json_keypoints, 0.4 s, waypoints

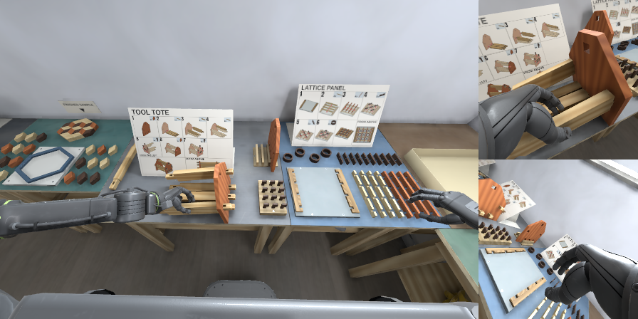R 332 -480 226, 38 18 -91, 82 38 42, 31, tips 13 17 104, 20 61 106, 5 61 105, -8 34 55, -18 32 50. L 380 178 106, -12 -49 -86, -99 0 13, 30, tips 13 -18 105, 20 -61 106, 5 -61 105, -8 -34 55, -18 -32 50. Base. Camera 128 1 671, 63 1 -78, 2 -100 0
{"right": {"points": [286.0, -501.3, 335.1, 311.1, -489.8, 215.6, 352.7, -470.3, 237.0], "thumb": [12.6, 17.4, 104.5], "index": [19.9, 60.7, 105.7], "middle": [5.0, 60.6, 105.4], "ring": [-8.0, 33.9, 55.3], "little": [-17.9, 32.4, 50.0]}, "left": {"points": [393.6, 237.0, 209.7, 355.0, 178.3, 109.2, 404.6, 178.2, 102.7], "thumb": [12.8, -18.0, 104.7], "index": [19.7, -60.5, 105.6], "middle": [5.4, -60.8, 105.1], "ring": [-7.9, -33.7, 55.3], "little": [-17.9, -32.5, 49.6]}, "base": [0.0, 0.0, 0.000]}

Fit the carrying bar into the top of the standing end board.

{"right": {"points": [285.6, -501.7, 335.1, 310.8, -490.1, 215.6, 352.3, -470.6, 237.0], "thumb": [12.7, 16.8, 104.5], "middle": [5.0, 60.5, 105.4], "ring": [-8.0, 34.4, 55.1], "little": [-17.8, 32.4, 50.1]}, "left": {"points": [400.8, 273.5, 246.0, 362.2, 214.7, 145.6, 411.8, 214.6, 139.1], "thumb": [12.7, -18.2, 104.7], "index": [19.7, -60.6, 105.6], "middle": [5.4, -60.8, 105.0], "ring": [-8.0, -34.5, 54.8], "little": [-17.7, -32.5, 49.6]}, "base": [0.0, -0.1, 0.000]}
